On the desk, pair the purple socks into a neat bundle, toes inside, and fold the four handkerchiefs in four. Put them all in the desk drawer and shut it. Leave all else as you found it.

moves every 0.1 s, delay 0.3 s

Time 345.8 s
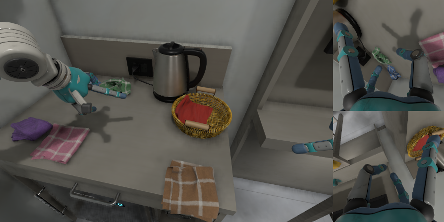C541 R574555291499582558474444579016t500485623i591500613m500514623r404500608e630466245 L446568340515582555497556417049t500532623i593500611m500469623r403500608e382525264 E513541

R487498509500496500500 L481498488501496500500 B500483474
R489498508500496500500 L484499489500496500500 B500482476
R488499510500495500500e491496511 L483499490500495500500 B500481478
R487499510500495500500 L481499489500495500500 B501481475
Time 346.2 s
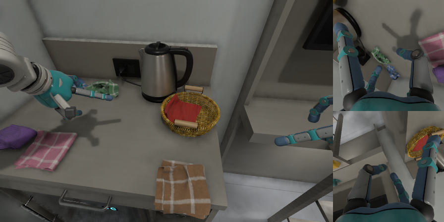C541 R565556299496582557469444577016t500485623i591500613m500514623r404500608e623467252 L434569340511582556502557418049t500532623i593500611m500469623r403500608e373525263 E513541

R487498507500496500500 L483499488500496500500 B502480477
R488498508501496500500 L484499488500496500500e490492488 B502479480
R487500509500495500500 L483499488500495500500 B501478481
R487499507500496500500 L483498488500496500500 B502478481
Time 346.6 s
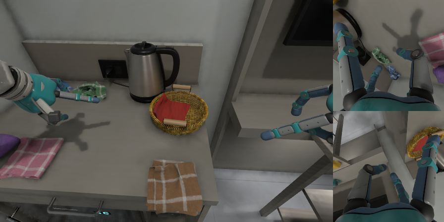C541 R567549302491582556463445575016t500485623i591500613m500514623r404500608e626459256 L433562332506582557509557418049t500532623i593500611m500469623r403500608e375516253 E513541

R489498505500497500500 L486498487500497500500 B503477479
R492499506500497500500 L490499490500497500500 B503476483
R490499507500496500500 L489499491500496501500 B503476485
R489497504500497500500 L488498490500497500500 B504475483
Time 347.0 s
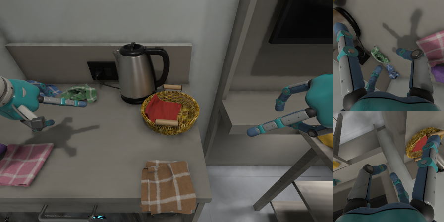C541 R557552307488582556459444572016t500485623i591500613m500514623r404500608e619462261 L422565328503582558514557419049t500532623i593500611m500469623r403500608e367516248 E513541

R491497502501498500500 L490498490500497500500 B504475485
R492499504500497500500 L491499491500497500500 B504474491
R492500505500497500500 L491499491500497500500 B505474490
R493499503500498500500 L492499492 B505473492
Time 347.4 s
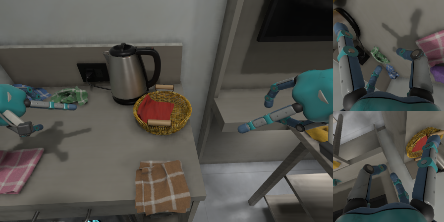C541 R553551310485582555455444570016t500485623i591500613m500514623r404500608e616462264 L416565324500582558518557420049t500532623i593500611m500469623r403500608e365514243 E513541

R494498502500498500500 L493499493500498500500 B504473498
R493498502500498500500 L492498493500498500500 B504472499
R495498502500498500500 L495499494 B504472498
R498499501 L498499498500499500500
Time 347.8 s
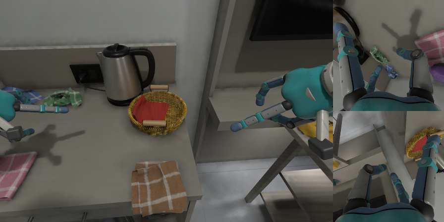C542 R550553313483582555452444568016t500485623i591500613m500514623r404500608e614464267 L413567322497582557521556420049t500532623i593500611m500469623r403500608e363515241 E513541

hold
R500499499
L499499499
hold
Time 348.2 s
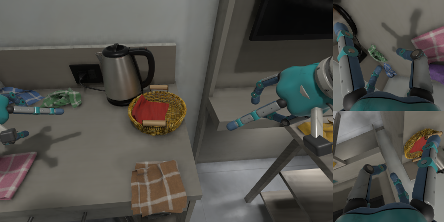C542 R548553314481582554451444567016t500485623i591500613m500514623r404500608e613464268 L411567320496582557523556421049t500532623i593500611m500469623r403500608e363514239 E513541

hold
Lt500499500i503500497m500501500 B500500500
L500499501500503502500t500494500m500505500
L499498502500507504500
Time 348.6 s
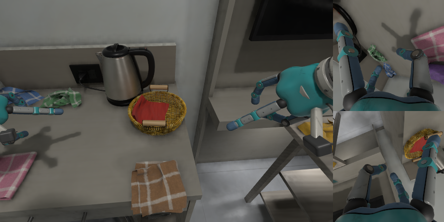C542 R548553314481582554451444567016t500485623i591500613m500514623r404500608e613464268 L411567320496582557523556421049t500532623i593500611m500469623r403500608e362514239 E513541

R497499502500499500500 L496499504499509506500t500494500m500505500
R496500504 L496500506498511507500t500494500m500506500
R498498499 L498499506498514508500t500498499m500502499
R501497496 L501498507498516509500t500495498i502500498m500508497r502500501
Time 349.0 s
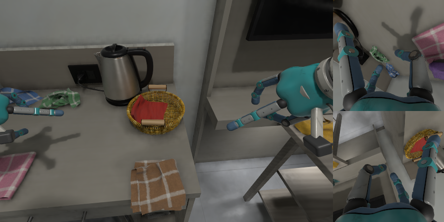C541 R551552309481582554451444567016t500485623i591500613m500514623r404500608e615463262 L413566316496582557515557419040t500526623i593500612m500473623r403500608e364512234 E513541

R503498497 L502498510498517510500t500499500i503500497m500503500r501500500
L502499512498516510500t500497499m500504499r501500500
R501499500500501500500 L501500511499516510500t500495498i501500499m500507497r503500502
L500499510499517509500t500501501i506500495m500499501r499500500
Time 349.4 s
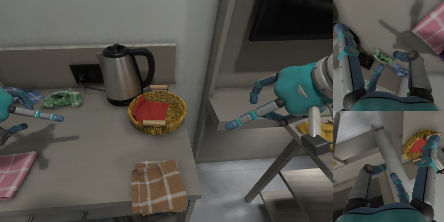C541 R550552308481582554450444567016t500485623i591500613m500514623r404500608e615463262 L413566319498583555489555417030t500521622i592500612m500478622r405500609e362507240 E513541

L499499509498516509500r499500500
R500499499 L500499509498516509500i505500495r498500499
L500499509498516510500i502500498
L499499509498516510500i501500499
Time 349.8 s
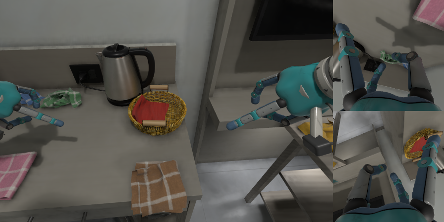C542 R548553314482582554451444567016t500485623i591500613m500514623r404500608e613464268 L411567330499584554461549422025t500519622i593500611m500482622r405500609e359503253 E513541

L499499509498516509500
L500500509498516509500
L499500509499516510500
L499499509499516510500
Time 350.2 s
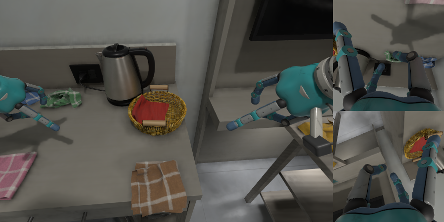C542 R548553314482582554451444567016t500485623i591500613m500514623r404500608e613464268 L411567334499586551436539433030t500522623i594500610m500479623r404500609e360499260 E513541

L499499509498516509500
L500500508498516509500
L500500509498516510500
L500499509498516510500
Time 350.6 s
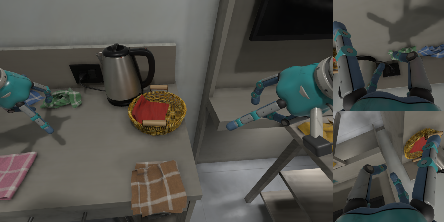C542 R548553314482582554451444567016t500485623i591500613m500514623r404500608e613464268 L411568338498587550419528448030t500522623i595500610m500479623r404500609e361496265 E513541

L499499509498516509500
L499500509499516508500
L499500509498517507500
L499500509498517507500
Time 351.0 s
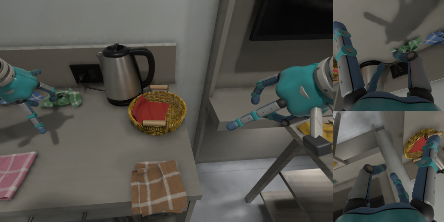C542 R548553314482582554451444567016t500485623i591500613m500514623r404500608e613464268 L411568342497588547404512473030t500522623i595500610m500479623r404500609e363494270 E513541

L499500509498517507500
L499501508497517506500
L499501509498517506500
L499501509498518507500
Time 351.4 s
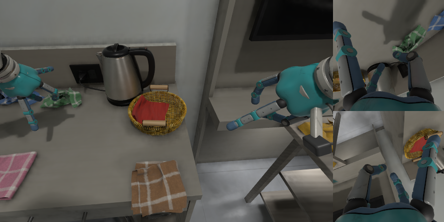C542 R548553314482582554451444567016t500485623i591500613m500514623r404500608e613464268 L410569347499589545400500498030t500522623i595500610m500479623r404500609e364492274 E513541

L499502509497518507500
L499502509498517507500
L500502509498517507500
L499502509498517507500
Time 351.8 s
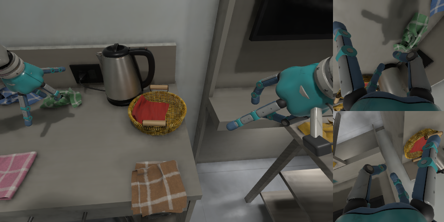C541 R548553314482582554451444567016t500485623i591500613m500514623r404500608e613464268 L410570350501591542403491522030t500522623i595500610m500479623r404500609e366490278 E513541

L499502509498517507500
L499503509498518507500
L499503509498518507500
L499503509498517507500
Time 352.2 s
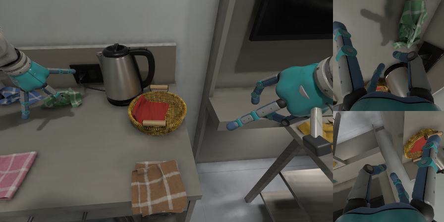C542 R548553314482582554451444567016t500485623i591500613m500514623r404500608e613464268 L409572355502593537415482549030t500522623i595500610m500479623r404500609e369489282 E513541

L500503509497517507500
L499503509497517507500
L499503509498517507500
L499503509498517506500
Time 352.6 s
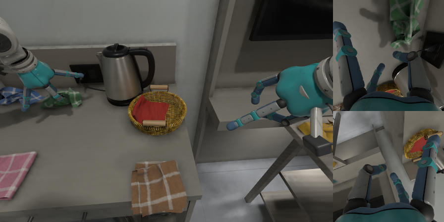C542 R548553314482582554451444567016t500485623i591500613m500514623r404500608e613464268 L409574359501594533434476571030t500522623i595500610m500479623r404500609e373490287 E513541

L499503508498516506500
L499502508498515506500
L500502506499512505500
L500501504499508503500
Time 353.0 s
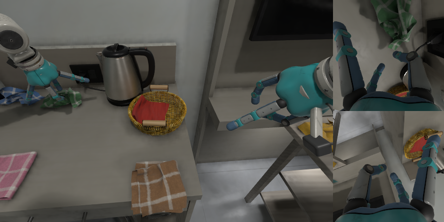C542 R548553314482582554451444567016t500485623i591500613m500514623r404500608e613464268 L409576364500596529457474586030t500522623i595500610m500479623r404500609e378491291 E513541

L499500501500504502500
hold
L500498499500500500500
hold
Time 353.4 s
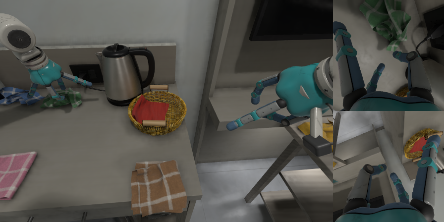C542 R548553314482582554451444567016t500485623i591500613m500514623r404500608e613464268 L409577366499596527473473592030t500522623i595500610m500479623r404500609e381492293 E513541

hold
hold
hold
hold
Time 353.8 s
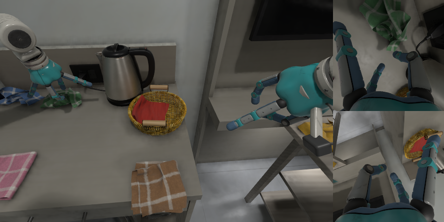C542 R548553314482582554451444567016t500485623i591500613m500514623r404500608e613464268 L409577366498596528473473592030t500522623i595500610m500479623r404500609e381492293 E513541

R500498499e500500500 Le499500501
Re501500499 Le498501501
Re501501499 Le496504500
Re501501498 L499497500e495506499
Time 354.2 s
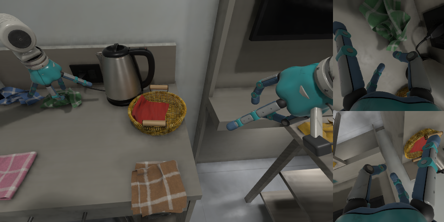C542 R548553314482582554451444567016t500485623i591500613m500514623r404500608e613464268 L409577366498596528473473592030t500522623i595500610m500479623r404500609e381492293 E513541

Re502502498 Le494507499
R500497499e502502497 Le494507499
Re501502497 L500498499e494508499
R499498499e501502497 Le495508499
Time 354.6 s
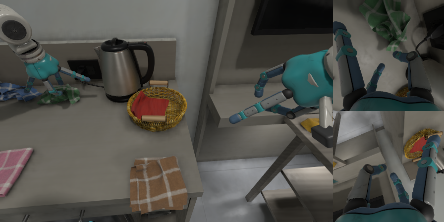C542 R549550313481582554450444567016t500485623i591500613m500514623r404500608e614461267 L408573364498596528472473592030t500522623i595500610m500479623r404500609e380490291 E513541

Re501503497 Le495509499
Re501503496 Le496509499
Re501503496 Le496508499
R500499499e501502497 L500499500e497507499
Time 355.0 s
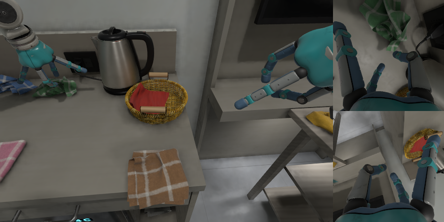C541 R548544309481582554450444567016t500485623i591500613m500514623r404500608e614456262 L409568361498596528473473592030t500522623i595500610m500479623r404500609e377487287 E513541

Re500502498 Le498506500
hold
hold
hold
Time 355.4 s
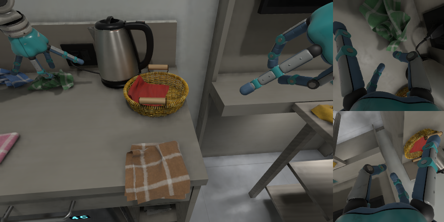C541 R547534313482582554451444567016t500485623i591500613m500514623r404500608e613447264 L408558366498596528474473593030t500522623i595500610m500479623r404500609e374481293 E513541

hold
hold
hold
hold
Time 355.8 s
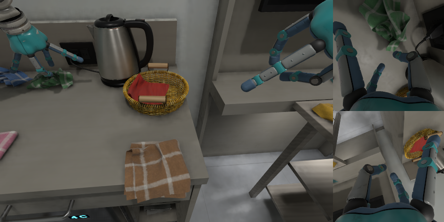C541 R546533315481582554451444567016t500485623i591500613m500514623r404500608e612446265 L406556366498596528473473592030t500522623i595500610m500479623r404500609e373480292 E513541

L500501501499501500500
L501503504
L501505506498501500500
L500506507497502501500
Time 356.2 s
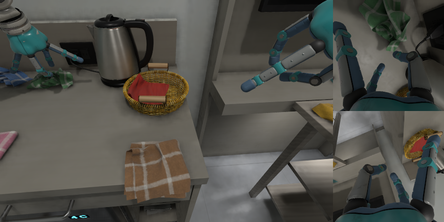C541 R546533315481582554451444567016t500485623i591500613m500514623r404500608e612446265 L406557366498596527473473592030t500522623i595500610m500479623r404500609e373480292 E513541

L500507508496502501500
L501509508496502500500
L501510508497502500500
L500509507497502501500
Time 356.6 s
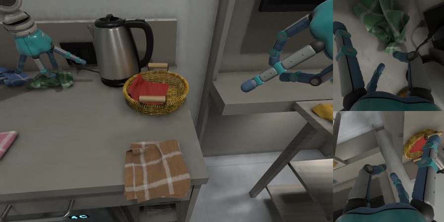C541 R546533315481582554451444567016t500485623i591500613m500514623r404500608e612446265 L406559369498597524475477594030t500522623i595500610m500479623r404500609e376483294 E513541

L500509506496502501500
L500510505496502500500
L499511504497502500500
L499511503498501500500
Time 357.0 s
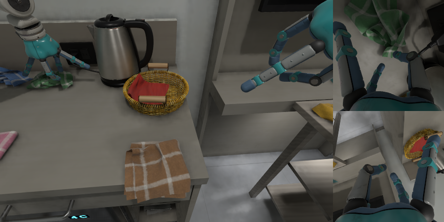C541 R546533315481582554451445567016t500485623i591500613m500514623r404500608e612446265 L407564372498598519478482596030t500522623i595500610m500479623r404500609e382486298 E513541

L500510502498501500500
L500510501498501500500
L500508501498500500500
L499505500
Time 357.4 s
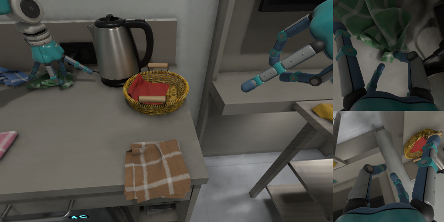C541 R546533315481582554451445567016t500485623i591500613m500514623r404500608e612446265 L407570374499599513480487597030t500522623i595500610m500479623r404500609e389491301 E513541

hold
L499500499
L500499499
hold
